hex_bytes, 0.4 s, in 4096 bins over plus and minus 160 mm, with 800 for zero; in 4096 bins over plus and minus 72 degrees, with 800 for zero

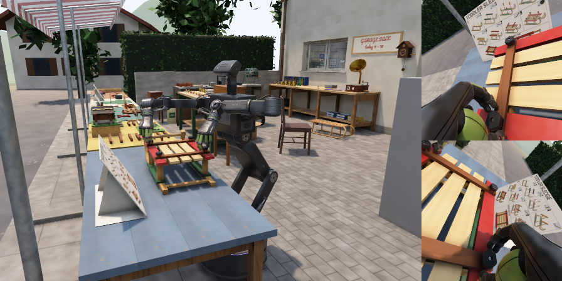R -347 416 1595, 0 100 0, 7 0 -100, 39, tips 15 20 124, 24 74 125, 6 74 125, -10 41 66, -21 39 59. L -34 412 1449, -1 100 1, 53 0 85, 40, tips 15 -20 124, 24 -74 125, 6 -74 125, -10 -40 66, -21 -39 60. Base. Camera 592, 0 25 97, 100 0 0

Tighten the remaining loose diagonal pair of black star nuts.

8068037FC7F97F87F89618008008008008008008008008008008008008008008007F78067FE80080080095E800800800800800800800800800800800800800800800800800800
